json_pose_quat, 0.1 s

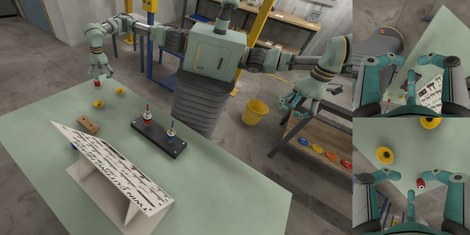R 224 -574 112, 0 0 -100, 16 -99 0, 47, tips 0 -32 133, 27 15 133, -27 16 133. L 344 348 315, 0 -1 -100, 76 65 0, 29, tips 0 22 133, 19 -11 132, -20 -11 132. Base. Camera 924 16 685, -70 -11 -71, -29 95 13
{"right": {"position": [0.224, -0.574, 0.112], "rotation": [0.001, -0.997, -0.080, -0.001], "gripper": 0.047, "thumb": [0.000, -0.032, 0.133], "index": [0.027, 0.015, 0.133], "middle": [-0.027, 0.016, 0.133]}, "left": {"position": [0.344, 0.348, 0.315], "rotation": [0.000, 0.419, 0.908, -0.003], "gripper": 0.029, "thumb": [0.000, 0.022, 0.133], "index": [0.019, -0.011, 0.132], "middle": [-0.020, -0.011, 0.132]}, "base": [0.000, 0.000, 0.000]}

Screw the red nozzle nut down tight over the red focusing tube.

{"right": {"position": [0.196, -0.630, 0.093], "rotation": [-0.003, -0.990, -0.141, -0.001], "index": [0.027, 0.016, 0.133]}}
